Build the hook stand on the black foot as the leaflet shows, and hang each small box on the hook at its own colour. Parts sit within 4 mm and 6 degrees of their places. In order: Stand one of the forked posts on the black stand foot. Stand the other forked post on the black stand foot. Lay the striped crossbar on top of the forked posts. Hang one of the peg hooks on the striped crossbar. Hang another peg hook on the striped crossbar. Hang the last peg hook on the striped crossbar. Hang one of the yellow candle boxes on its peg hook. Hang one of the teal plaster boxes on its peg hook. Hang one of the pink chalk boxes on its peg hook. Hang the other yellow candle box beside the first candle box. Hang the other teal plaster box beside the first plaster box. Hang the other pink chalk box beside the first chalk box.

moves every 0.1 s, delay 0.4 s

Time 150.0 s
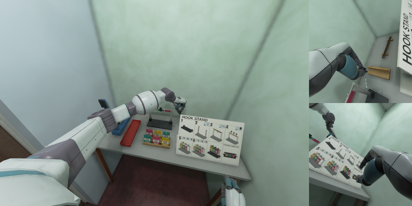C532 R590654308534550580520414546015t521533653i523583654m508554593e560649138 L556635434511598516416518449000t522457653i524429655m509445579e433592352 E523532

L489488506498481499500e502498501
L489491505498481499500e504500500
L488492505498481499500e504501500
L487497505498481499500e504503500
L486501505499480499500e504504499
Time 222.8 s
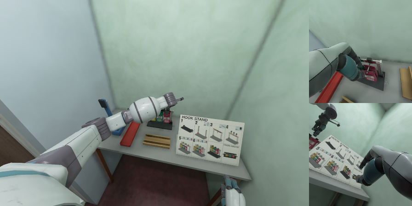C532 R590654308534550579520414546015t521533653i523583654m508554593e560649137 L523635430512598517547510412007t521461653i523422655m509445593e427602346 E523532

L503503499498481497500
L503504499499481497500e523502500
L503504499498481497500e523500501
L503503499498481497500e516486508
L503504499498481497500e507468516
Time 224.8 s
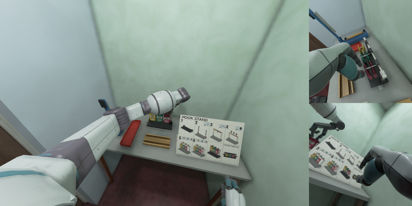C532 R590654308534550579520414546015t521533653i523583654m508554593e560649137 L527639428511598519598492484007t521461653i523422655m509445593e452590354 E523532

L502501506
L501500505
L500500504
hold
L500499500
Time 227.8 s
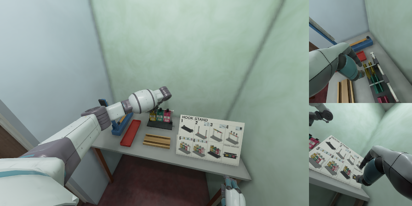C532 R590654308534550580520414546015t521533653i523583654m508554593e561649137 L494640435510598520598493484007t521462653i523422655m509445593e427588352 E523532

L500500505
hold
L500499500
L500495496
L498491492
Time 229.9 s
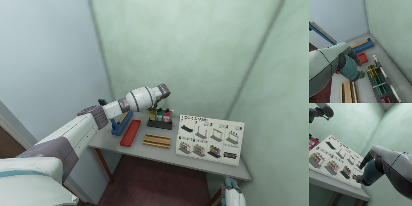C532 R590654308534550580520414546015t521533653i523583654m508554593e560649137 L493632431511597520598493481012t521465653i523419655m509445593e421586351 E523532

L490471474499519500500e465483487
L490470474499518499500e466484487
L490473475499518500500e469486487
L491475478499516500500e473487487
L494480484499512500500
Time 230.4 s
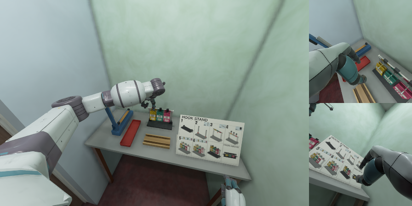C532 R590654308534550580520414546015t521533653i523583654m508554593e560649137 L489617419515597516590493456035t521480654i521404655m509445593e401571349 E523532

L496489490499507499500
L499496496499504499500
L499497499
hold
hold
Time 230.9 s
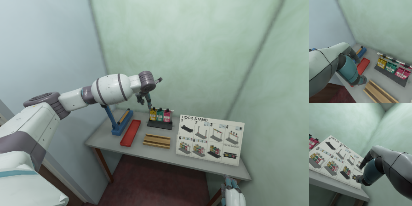C532 R590654308534550580520413546015t521533653i523583654m508554593e561649138 L484602405519598510570493429038t521482654i521402655m509445593e386564342 E523532

hold
hold
hold
hold
hold
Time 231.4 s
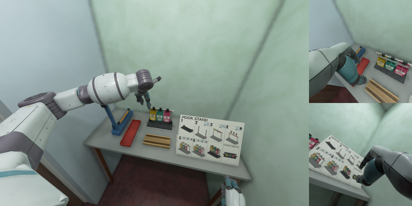C532 R590654308534550579520414546015t521533653i523583654m508554593e560649137 L483601404521597509568492427038t521482654i521402655m509445593e384563341 E523532

hold
hold
hold
hold
hold
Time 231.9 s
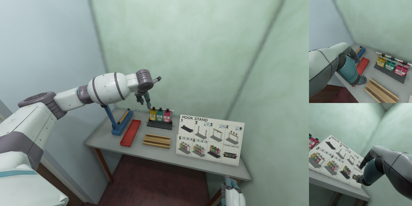C532 R590654308534550579520414546015t521533653i523583654m508554593e560649137 L483601404521597509568492427038t521482654i521402655m509445593e384563341 E523532

done
